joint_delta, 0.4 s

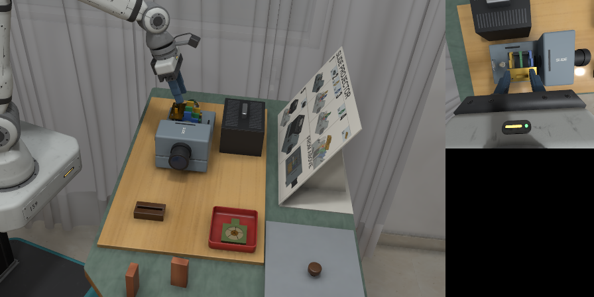R joints -42 4 115 -12 44 32, 437 293 1018, 32 9 -94, 29 -96 0, 40. Torso joints 409. Camera 935 -784 1746, -25 75 -61, 93 37 7

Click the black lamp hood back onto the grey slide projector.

R521613350505511468534
